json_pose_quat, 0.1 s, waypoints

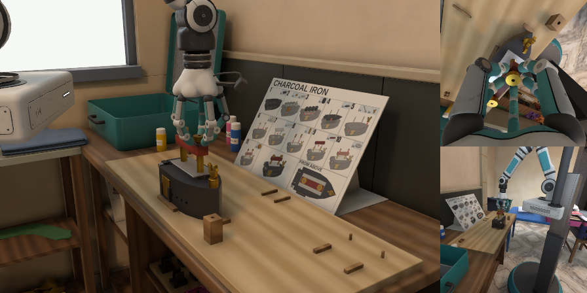R 441 121 191, 0 -1 -100, -100 -9 0, 37, tips 0 -26 146, 25 -8 147, 15 21 146, -15 21 146, -25 -8 147. Base. Camera 398 -746 428, 10 95 -29, 99 -10 -1
{"arm": {"position": [0.441, 0.121, 0.191], "rotation": [0.003, 0.737, -0.676, 0.003], "gripper": 0.037, "thumb": [0.000, -0.026, 0.146], "index": [0.025, -0.008, 0.147], "middle": [0.015, 0.021, 0.146], "ring": [-0.015, 0.021, 0.146], "little": [-0.025, -0.008, 0.147]}, "base": [0.000, 0.000, 0.000]}

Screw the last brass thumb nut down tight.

{"arm": {"position": [0.442, 0.121, 0.191], "rotation": [0.002, 0.731, -0.682, 0.003], "gripper": 0.036, "thumb": [0.000, -0.025, 0.146], "index": [0.022, -0.007, 0.146], "middle": [0.015, 0.020, 0.146], "ring": [-0.014, 0.020, 0.146], "little": [-0.021, -0.007, 0.146]}}
